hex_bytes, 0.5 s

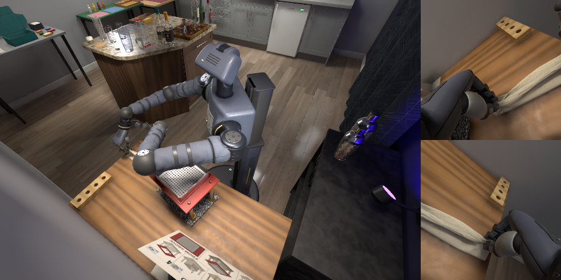R -518 888 704, 5 100 -4, -52 -1 -85, 0, tips 15 37 126, 22 50 125, 4 49 126, -12 47 121, -27 49 110. L -349 879 608, -4 100 1, 55 1 84, 0, tips 15 -36 125, 20 -50 125, 4 -49 125, -13 -47 122, -28 -90 109. Base. Camera 950, -2 75 66, 100 2 0

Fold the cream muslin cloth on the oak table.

7E56039BE800800800FFF8008008008008008008008008008008008008008008007F9A62A28800800800FFF800800800800800800800800800800800800800800800800800800
